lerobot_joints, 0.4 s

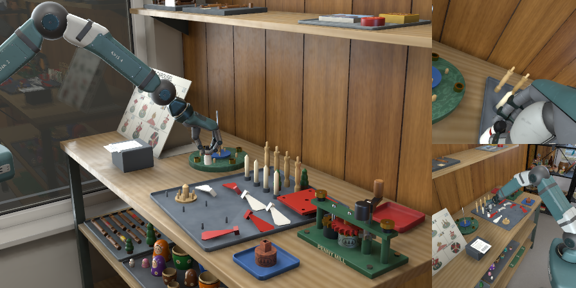R joints 36 42 91 6 14, 615 -374 111, 14 7 -99, 68 -73 4, 9, tips 14 34 125, 24 59 126, 6 57 125. Torso joints 637. Base. Camera -561 -1386 637, 73 61 -31, 63 -78 -3
{"j1.pos": 36.0, "j2.pos": 42.4, "j3.pos": 91.0, "j4.pos": 6.2, "j5.pos": 14.0, "grip.pos": 10, "thumb_x.pos": 14.1, "thumb_y.pos": 33.8, "thumb_z.pos": 124.6, "index_x.pos": 24.1, "index_y.pos": 58.8, "index_z.pos": 126.0, "middle_x.pos": 6.0, "middle_y.pos": 57.4, "middle_z.pos": 124.6, "t1.pos": 636.9, "forward.pos": 0.0, "left.pos": 0.0, "turn_left.pos": 0.0}

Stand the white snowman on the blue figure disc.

{"j1.pos": 27.8, "j2.pos": 51.7, "j3.pos": 72.2, "j4.pos": 15.3, "j5.pos": 13.6, "grip.pos": 0, "thumb_x.pos": 16.1, "thumb_y.pos": 44.2, "thumb_z.pos": 121.6, "index_x.pos": 22.5, "index_y.pos": 51.5, "index_z.pos": 123.8, "middle_x.pos": 6.0, "middle_y.pos": 54.0, "middle_z.pos": 123.4, "t1.pos": 636.9, "forward.pos": 0.0, "left.pos": 0.0, "turn_left.pos": 0.0}
